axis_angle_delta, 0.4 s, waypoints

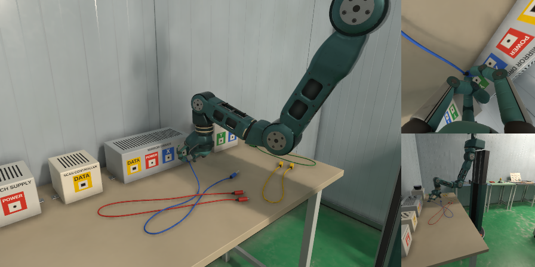R 557 -52 886, 58 -19 -79, 74 -27 61, 20, tips 0 29 106, 12 7 149, -12 7 149. Base. Camera 33 744 1324, 48 -81 -33, -86 -51 0

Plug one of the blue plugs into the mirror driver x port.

position: 2.0 1.7 -1.2; rotation: -0.20 0.98 -0.01 1.5; gripper: 0.6; thumb: 0.0 0.0 0.0; index: -1.9 -1.1 -1.3; middle: 1.9 -1.1 -1.3
